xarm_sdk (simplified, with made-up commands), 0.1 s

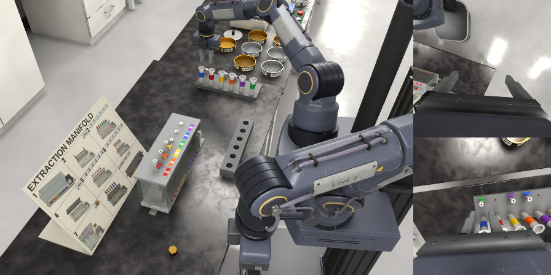R 448 -659 106, 0 1 -100, -95 30 0, 29. L 281 448 432, 0 0 -100, 0 100 0, 110. Base. Camera 334 807 1115, 5 -70 -71, -100 -8 0
right.set_servo_cartesian([447.8, -659.2, 106.5, 179.9, 0.5, -107.4])
right.set_gripper_position(224)
left.set_servo_cartesian([280.6, 447.9, 432.2, 180.0, -0.1, -180.0])
left.set_gripper_position(850)
base.move(0.0, 0.0, 0.0)

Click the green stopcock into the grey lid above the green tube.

right.set_servo_cartesian([447.5, -668.2, 81.0, 180.0, 0.0, -105.7])
left.set_servo_cartesian([280.9, 448.0, 432.1, 180.0, -0.1, -180.0])
base.move(0.1, 0.2, 0.0)
